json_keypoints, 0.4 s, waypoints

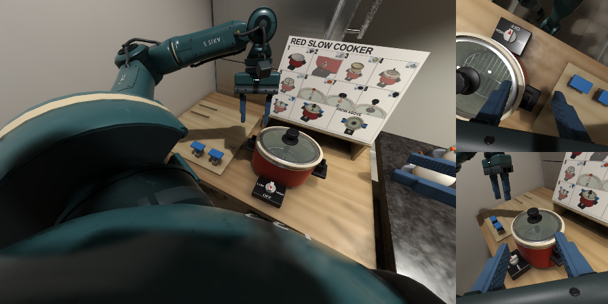R 432 -28 280, 12 94 -31, 99 -13 1, 60. L 375 294 233, -17 -24 -96, -60 80 -9, 55. Base. Head 50 49. Camera 79 60 503, 42 51 -75, 77 -64 0
{"right": {"points": [417.0, -140.8, 317.6, 392.1, -22.7, 279.9, 471.1, -32.8, 280.4]}, "left": {"points": [395.6, 322.4, 347.8, 353.1, 323.6, 229.5, 397.6, 264.1, 236.5]}, "base": [0.0, 0.0, 0.000], "head": [0.876, 0.848]}

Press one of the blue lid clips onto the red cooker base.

{"right": {"points": [415.0, -145.3, 316.8, 390.4, -27.2, 278.9, 469.3, -37.5, 279.2]}, "left": {"points": [361.8, 380.1, 343.6, 309.2, 358.8, 231.5, 368.3, 313.5, 237.3]}}
